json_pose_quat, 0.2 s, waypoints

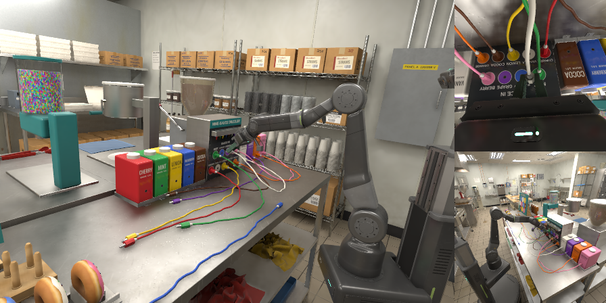R 585 -355 161, 61 -36 -71, 51 86 0, 16. Base. Camera 508 891 471, 7 -97 -25, -99 -9 7
{"arm": {"position": [0.585, -0.355, 0.161], "rotation": [0.369, 0.245, 0.891, -0.101], "gripper": 0.016}, "base": [0.000, 0.000, 0.000]}

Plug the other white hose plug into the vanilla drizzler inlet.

{"arm": {"position": [0.586, -0.365, 0.101], "rotation": [0.372, 0.222, 0.896, -0.093], "gripper": 0.000}}
